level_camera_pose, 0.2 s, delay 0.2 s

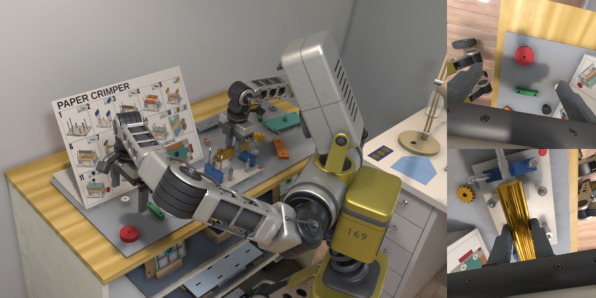R 126 920 1343, 0 100 0, 69 0 -72, 27. L -153 848 1003, 0 100 0, -67 0 74, 110. Base. Camera 1016, 6 56 82, 99 -10 0
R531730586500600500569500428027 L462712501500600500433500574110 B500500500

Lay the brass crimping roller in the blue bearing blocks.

R532731586500600500569500428000
